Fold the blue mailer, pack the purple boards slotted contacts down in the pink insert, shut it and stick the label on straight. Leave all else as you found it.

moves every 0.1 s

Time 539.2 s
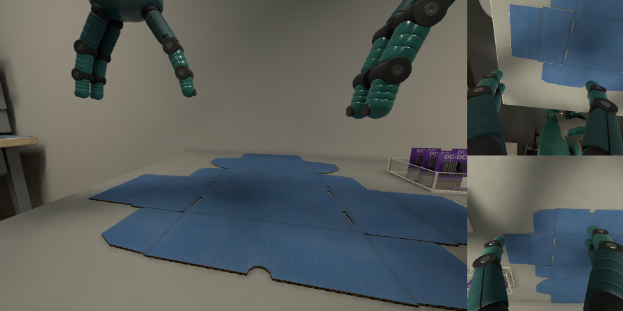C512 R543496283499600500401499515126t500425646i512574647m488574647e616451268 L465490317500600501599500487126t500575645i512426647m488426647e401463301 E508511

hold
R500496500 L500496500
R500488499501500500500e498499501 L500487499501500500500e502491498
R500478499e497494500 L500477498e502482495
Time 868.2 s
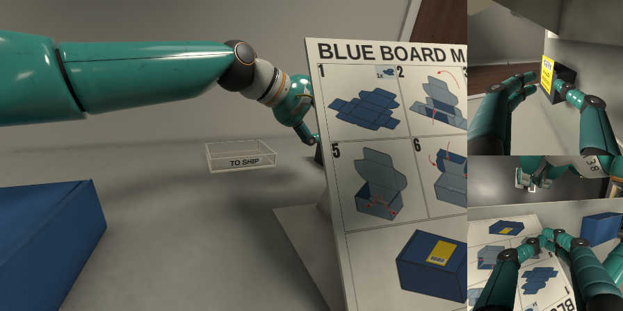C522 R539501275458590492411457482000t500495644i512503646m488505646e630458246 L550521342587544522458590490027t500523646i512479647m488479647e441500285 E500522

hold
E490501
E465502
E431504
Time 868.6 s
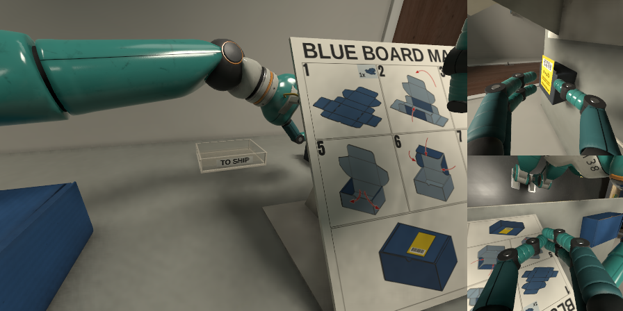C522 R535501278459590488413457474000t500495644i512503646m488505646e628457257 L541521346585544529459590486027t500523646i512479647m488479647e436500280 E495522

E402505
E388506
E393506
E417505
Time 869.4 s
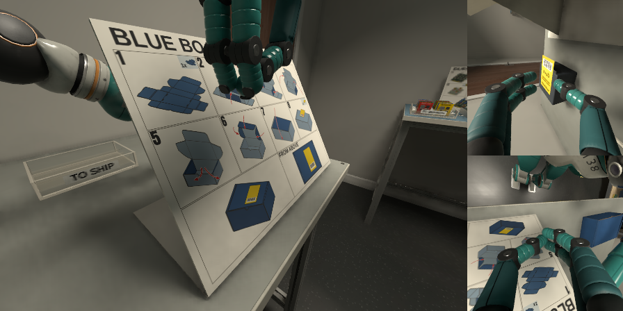C524 R502500289472590468441457431000t500495644i512503646m488505646e591457322 L469520349555544571473590466027t500523646i512479647m488479647e418499236 E462524

hold
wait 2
L505510510503501497500
L510520519506503495500
L514526521507503494500
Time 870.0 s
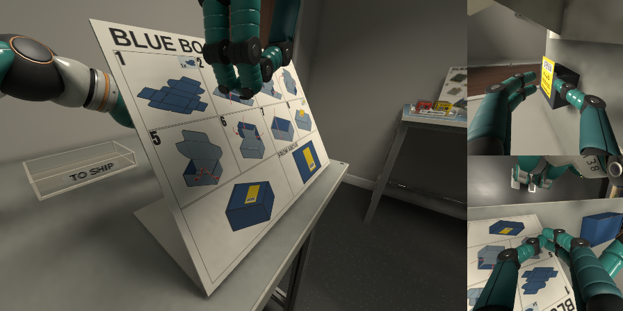C524 R502500289472590468441457431000t500495644i512503646m488505646e591457322 L471525353558539572476592470027t500523646i512479647m488479647e425504238 E462524

L514524520508502493500
L514522516508500494500
L513518513506498496500
L513512512503494498500
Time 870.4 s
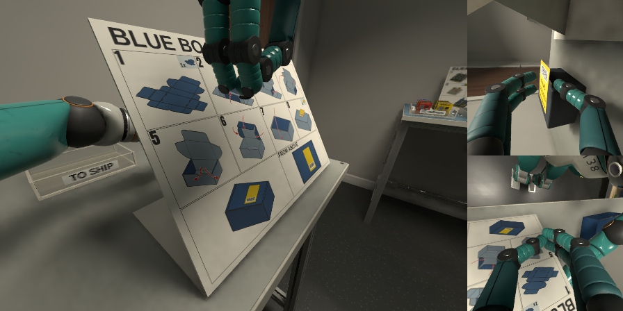C524 R502500289472590468441457431000t500495644i512503646m488505646e591457322 L477534360562525575484597480027t500523646i512479647m488479647e441510243 E462524

L514507512501492500500
L513504512500491501500
L512502511500491500500
L507501506500494500500
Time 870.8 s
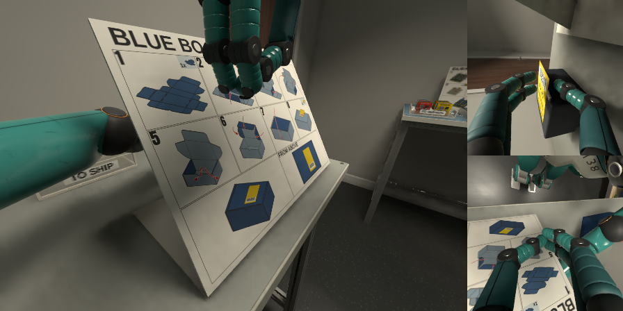C524 R502500289472590468442457431000t500495644i512503646m488505646e591457322 L482536365553525581487597479027t500523646i512479647m488479647e448511245 E462524

L502500502
hold
Lt500495500i500505500m500505500
hold
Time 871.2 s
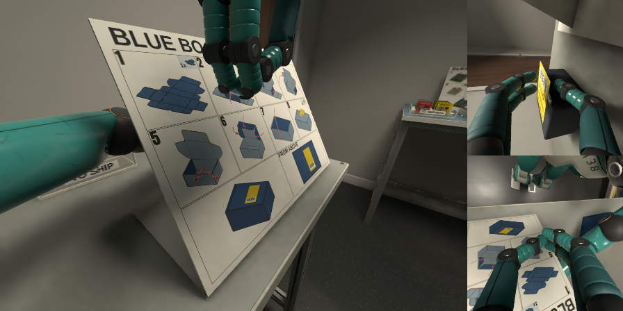C524 R502500289472590468442457431000t500495644i512503646m488505646e591457322 L483536366550524583487597479026t500522646i512479647m488479647e448511245 E462524

Lt500495500i500505500m500506500
Lt500495500i500506500m500506500
Lt500495500i500505500m500506500
Lt500495500i500506500m500506500
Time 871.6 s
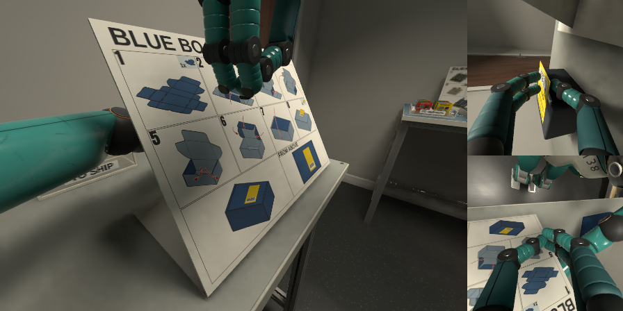C524 R502500289472590468442457431000t500495644i512503646m488505646e591457322 L483536366550525583487597479011t500515646i512486647m488487647e448511245 E462524

Lt500495500i500506500m500506500
Lt500495500i500506500m500506500
Lt500495500i500506500m500506500
Lt500495500
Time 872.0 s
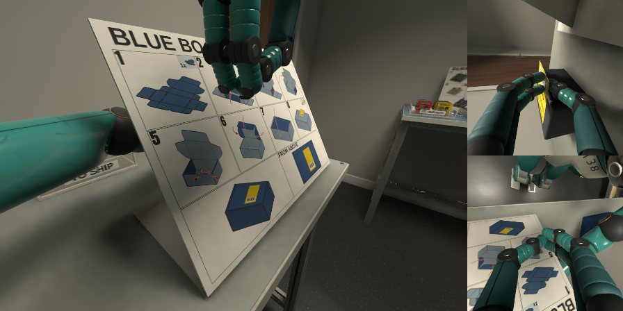C524 R502500289472590468442457431000t500495644i512503646m488505646e591457322 L483536366550525583487597479000t500509646i512493647m488493647e448511245 E462524

Lt500495498i500504498m500505498
Lt500489494i500508495m500510495
L501500501t500485491i500512493m500514492
L500497500499500498500i500511494m500513493
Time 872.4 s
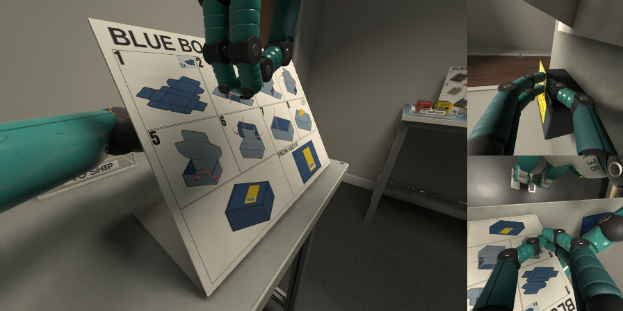C524 R502500289472590468442457431000t500495644i512503646m488505646e591457322 L483536366550524583487597479000t500508645i512494646m488494647e448510245 E462524

L500493499498500496500t500485493i500512495m500514494
L499488500495500492500
L497482500493500488500
L494475499492500486500
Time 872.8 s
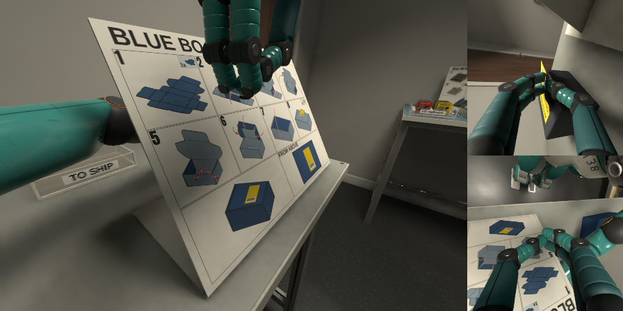C524 R502500289472590468442457431000t500495644i512503646m488505646e591457322 L483532367552524582496596474000t500507645i512494646m488495647e446508245 E462524

L490471498491499485500e482487501
L485469497491499485500e478486500
L483471496492499486500e479489498
L489483497495499491500
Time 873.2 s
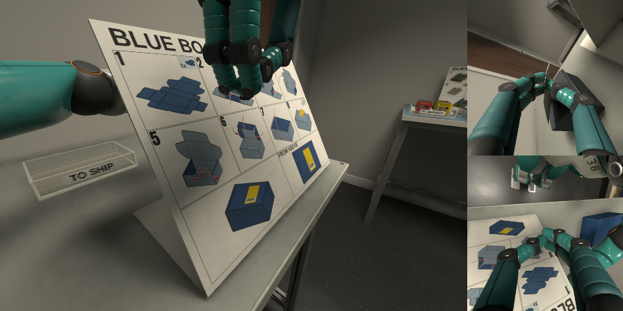C524 R502501289472590468441457431000t500495644i512503646m488505646e591457322 L477518365557522579520590460000t500507645i512494646m488495647e437503245 E462524

L497494499
L500499500
hold
hold
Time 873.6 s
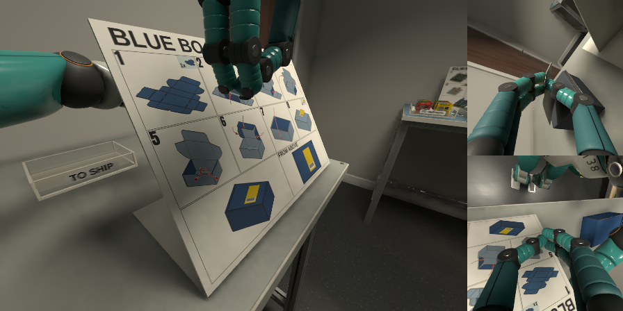C524 R502500289472590468442457431000t500495644i512503646m488505646e591457322 L476516365557522579523588459000t500507645i512494646m488495647e436503245 E462524

hold
E506500
E524500
E551500
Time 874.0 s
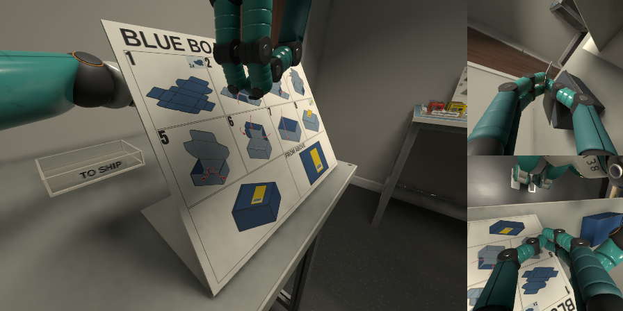C524 R504500289471590469439457433000t500495644i512503646m488505646e594457319 L480516366559522577522589459000t500507645i512494646m488495647e437503247 E464524

E582500
E611500
E635500
E651500
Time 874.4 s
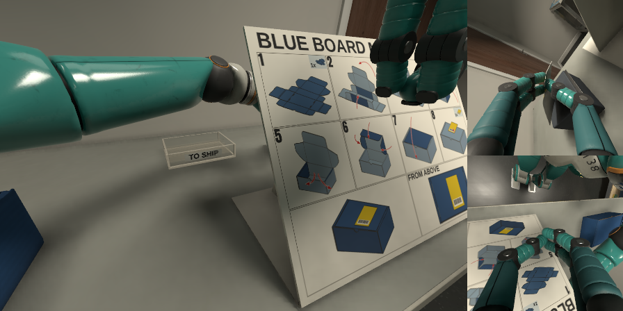C524 R529500282461590484417457464000t500495644i512503646m488505646e624457272 L540516361586522546502589454000t500507645i512494646m488495647e451503272 E489524

E658500
E657500
E647500
E630500
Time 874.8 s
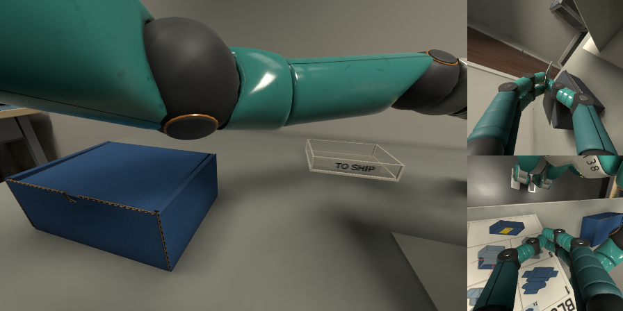C524 R559500247460590515415457532000t500495644i512503646m488505646e620457174 L621516297594522473470589465000t500507645i512494646m488495647e495503294 E532524

E606500
E576500
hold
hold
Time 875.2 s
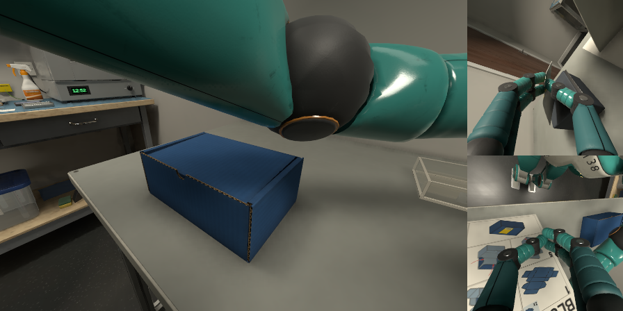C524 R562500227467590527430457557000t500495644i512503646m488505646e597457139 L637516255581522445460589476000t500507645i512494646m488495647e516503292 E551524

hold
hold
hold
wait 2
L493490510499500500500
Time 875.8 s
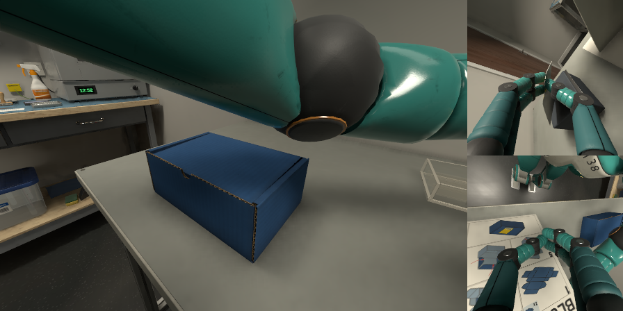C524 R562500227467590528430457558000t500495644i512503646m488505646e596457138 L637516253580522444460589477000t500507645i512494646m488495647e517503292 E551524

L485480521497500501500
L477476529497499501500
L472476532497499501500
L467481533496499501500e469498542
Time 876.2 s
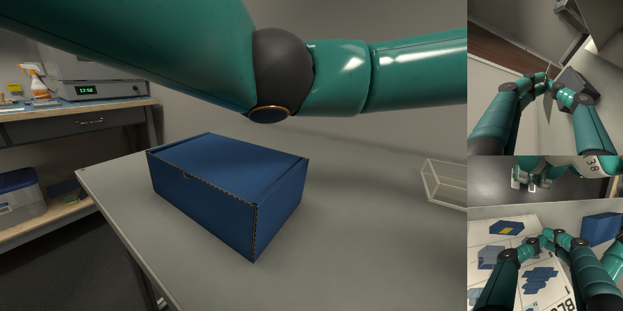C524 R562500227467590528430457558000t500495644i512503646m488505646e596457138 L629508263580521444459587473000t500507645i512494646m488495647e508502307 E551524

L463487533496500501500e465501539
L461493533496500501500e462505534
L460494533496499501500
L459496533496499501500
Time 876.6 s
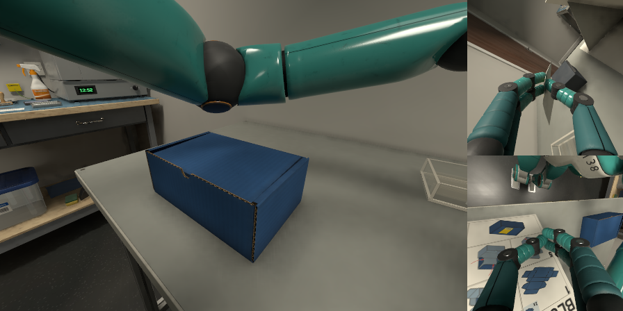C524 R562500227467590528430457558000t500495644i512503646m488505646e596457138 L610502279581519445458584467000t500507645i512494646m488495647e491502323 E551524

L459497531496500500500
L457499530496499500500
R498500502 L456499528497499501500e455505516
R490500511 L455499526497499501500e453503514
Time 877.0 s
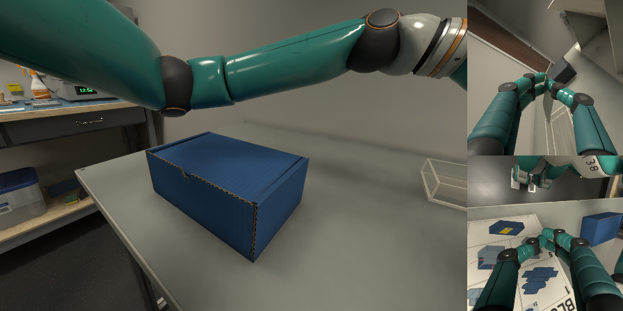C524 R561500227467590528430457558000t500495644i512503646m488505646e596457138 L591501292582517445457582462000t500507645i512494646m488495647e471506332 E551524

R481501522 L454499524496500500500e453504510
R474502531 L453501522496500501500e452505506
R470501535 L452500521496499501500e450504503
R469501538 L451501518496499500500e450504500
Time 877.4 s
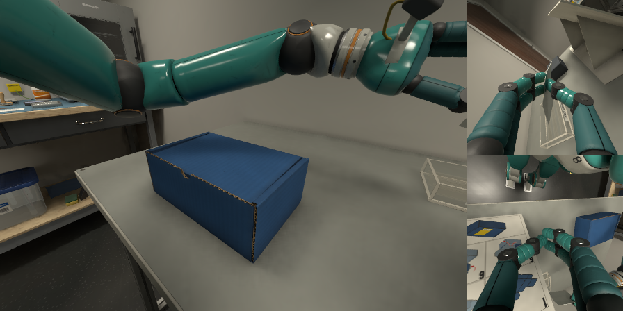C524 R552501237467590527430457558000t500495644i512503646m488505646e601459156 L573501300582516446457580458000t500507645i512494646m488495647e449507335 E551524

R471502539 L451501516496499500500e450503496
R475503541 L451501515496499501500
R478504543 L450501514497499501500
R482506545 L449503514496499501500
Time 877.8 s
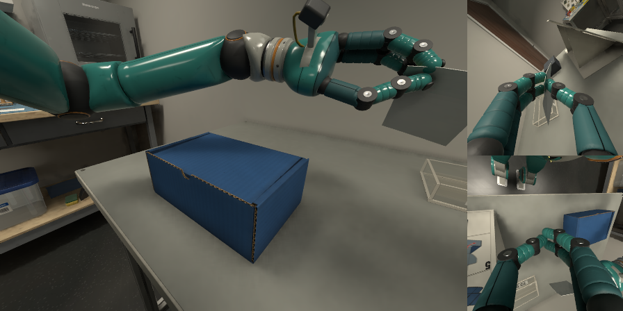C524 R539503258467591527430458558000t500495644i512503646m488505646e602461182 L548502308583514447457576452000t500507645i512494646m488495647e427507332 E551524

R486505546 L449501514496499500500
R489506547 L449501514497499500500
R492506547e485501541 L450501514497500500500e457497479
R493506547e483500538 L450501514498500500500
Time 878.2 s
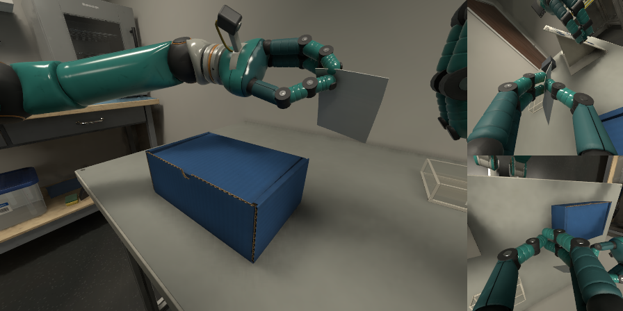C524 R534505278467591527430458558000t500495644i512503646m488505646e596463202 L525502313584512447456573448000t500507645i512494646m488495647e406507324 E551524

R493507547 L450502514
R492507547 L449502514e471511470
R493507546 L451502514e476514470
R494505539 L458502512e480505477
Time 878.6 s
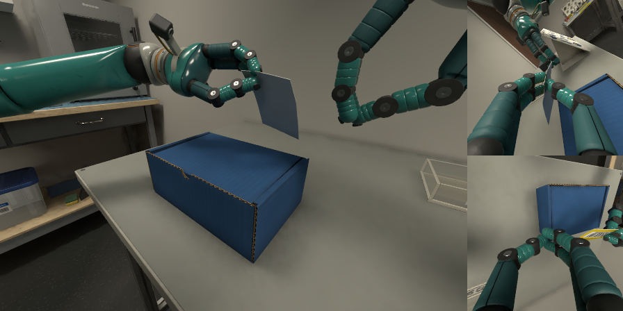C524 R530508299467591527430458558000t500495644i512503646m488505646e586464219 L503503319584512447456573448000t500507645i512494646m488495647e391508311 E551524

R496504530 L468501509
R498502517 L483501505
L495501502
R501500500
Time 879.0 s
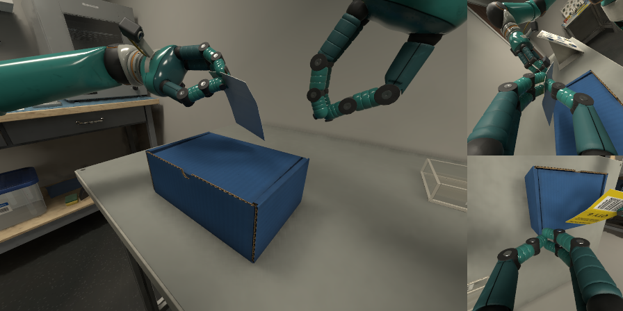C524 R529509308467590527430457558000t500495644i512503646m488505646e581465225 L494503321584512447456573448000t500507645i512494646m488495647e387508307 E551524

hold
L500501500500499499500
L500503501497496498500
L499507502494493496500
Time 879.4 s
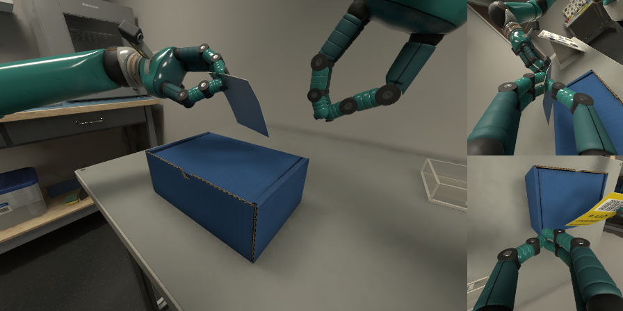C524 R529509308467590527430457558000t500495644i512503646m488505646e581465225 L494503321585510449459573445000t500507645i512494646m488495647e387510305 E551524

L499510501492491494500
L499511501491490493500e500527472
L499511501491489493500e504531468
L499511502491490494500e504527469
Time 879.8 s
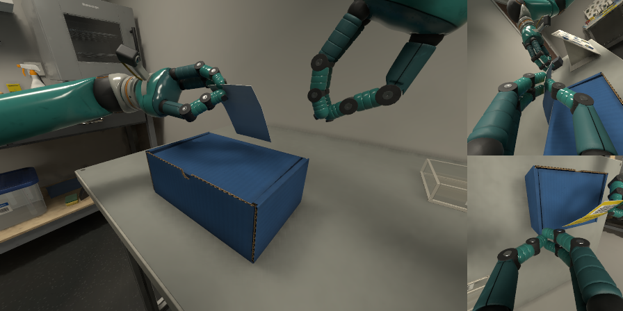C524 R529509308467590527430457558000t500495644i512503646m488505646e581465225 L494508322592495462475568431000t500507645i512494646m488495647e387521293 E551524

L500509502494493496500
L500507501
hold
hold
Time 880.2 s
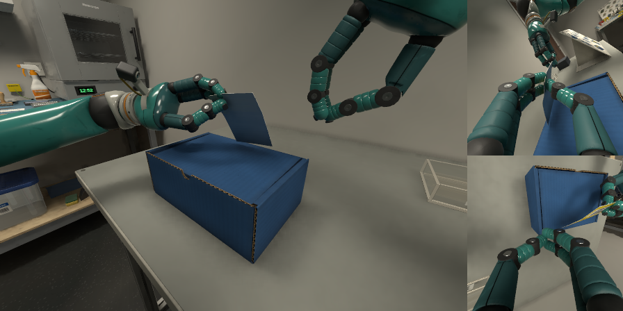C524 R529509308467590527431457558000t500495644i512503646m488505646e581465225 L494511323594490468482565426000t500507645i512494646m488495647e388526288 E551524

hold
hold
L500503500501502502500
L499506500503505503500
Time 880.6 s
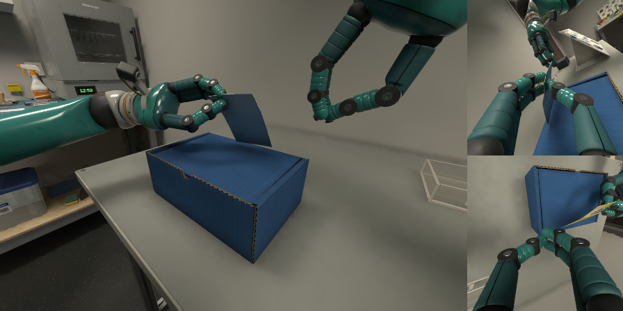C524 R529509308467590527431457558000t500495644i512503646m488505646e581465225 L494511323594491467480565427000t500507645i512494646m488495647e388525289 E551524

L499507499502504502500
L499506498
L497506496
L495506495500500501500t500486493m500514493
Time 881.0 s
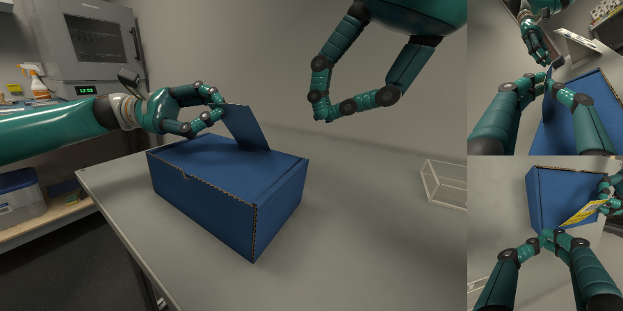C524 R529509308467590527431457558000t500495644i512503646m488505646e581465225 L493514322593494463476566429000t500507645i512494646m488495647e388525289 E551524

L494507494499501502500
L495509494498502503500
L495510494498503505500
L495511495497503507500
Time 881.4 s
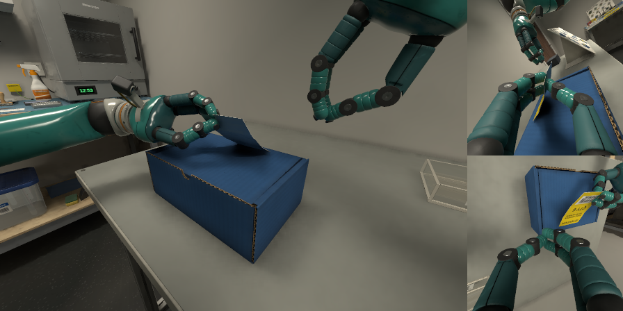C524 R529509308467590527431457558000t500495644i512503646m488505646e581465225 L491518319592498461471563428000t500507645i512494646m488495647e386524288 E551524

L497511497496504508500
L499511498496505508500
L500510499495505508500
L500508500495505508500
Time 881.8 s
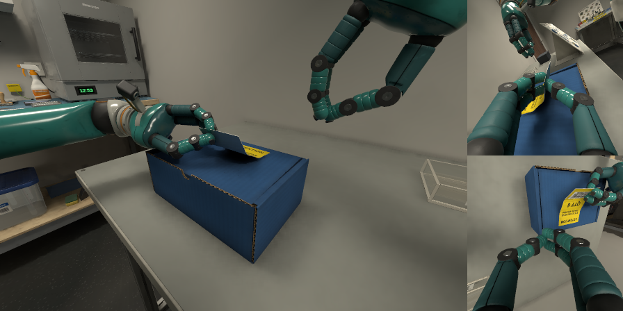C524 R529509308467590527431457558000t500495644i512503646m488505646e581465225 L490523318589506455459554426000t500507645i512494646m488495647e384520292 E551524

L500505501495504507500e500488515
L500503501496504506500
hold
hold
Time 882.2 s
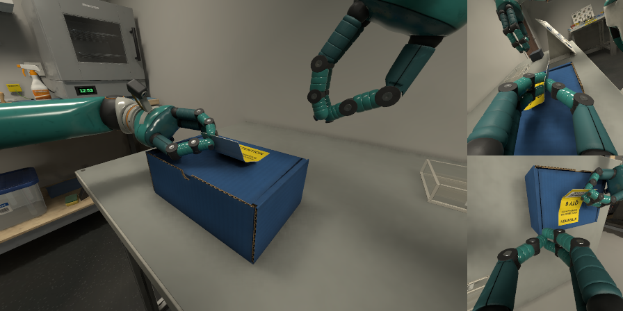C524 R529510308467590527431457558000t500495644i512503646m488505646e581465225 L489525318586510450451546426000t500507645i512494646m488495647e385516297 E551524

hold
R488503508498500497500
R476506517496500494500
R468508523495500492500
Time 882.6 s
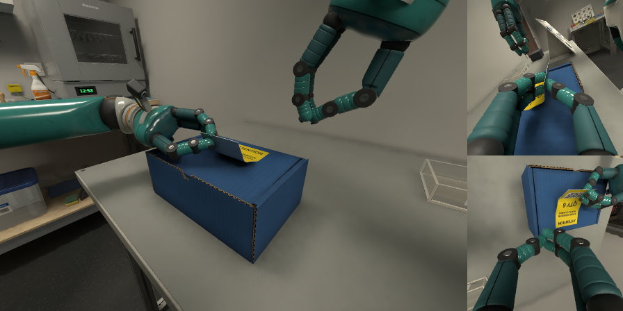C524 R524511311471592525429462559000t500495644i512503646m488505646e575464231 L489525318586511450451546426000t500507645i512494646m488495647e384516297 E551524

R464511525495500491500
R463515526495500491500
R467519525496500491500
R476521519497500492500
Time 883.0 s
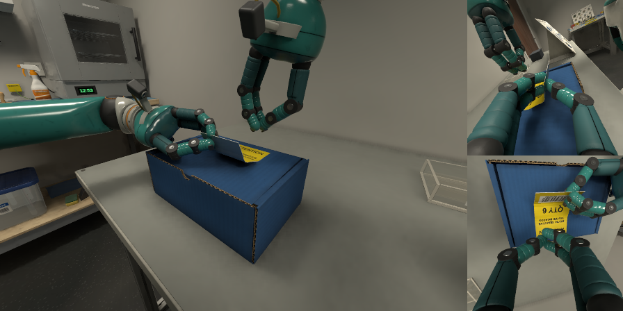C524 R511516321482597517425475561000t500495644i512503646m488505646e551463245 L489525318586510450451546426000t500507645i512494646m488495647e385516297 E551524

R485521512497500494500
R494518506
R498513503
R500510501
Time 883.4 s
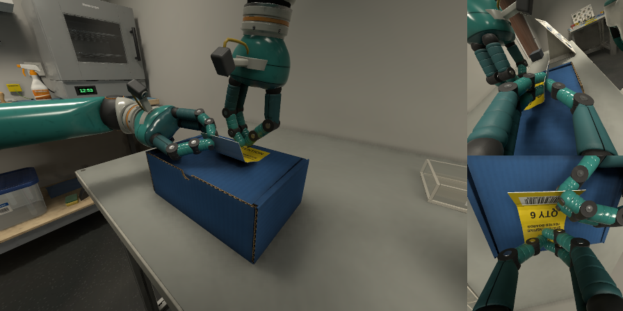C524 R505526326489598514423483562000t500495644i512503646m488505646e541467249 L489525318586510450451546426000t500507645i512494646m488495647e385516297 E551524

R500507500
R500504500
Re501497501
hold
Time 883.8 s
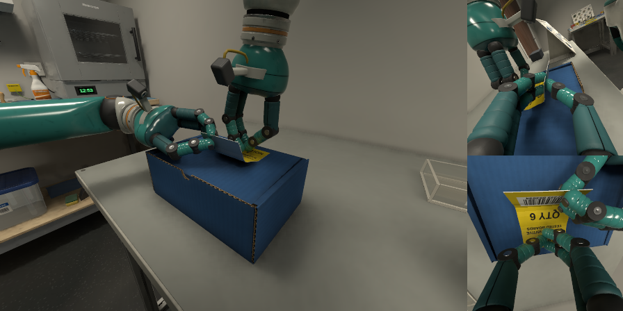C524 R505527326489598514423482562000t500495644i512503646m488505646e541467249 L489524318586510450451546426000t500507645i512494646m488495647e384516297 E551524

hold
R500501500
R500504500
hold
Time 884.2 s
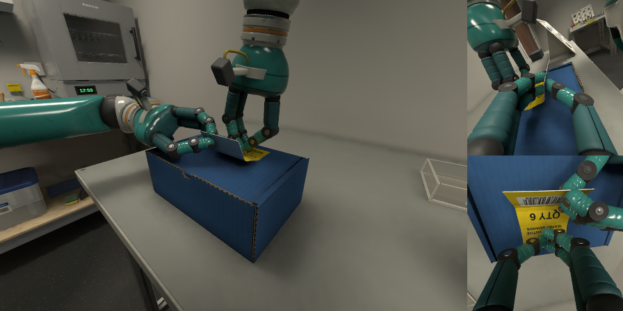C524 R505528326489598514423482562000t500495644i512503646m488505646e541467249 L489524318586510450451546426000t500507645i512494646m488495647e384516297 E551524

Rt500504499i500496498m500497499
Rt500509496i500492496m500493497
Rt500514493i500488494m500489495
Lt500490495i500509496m500510495
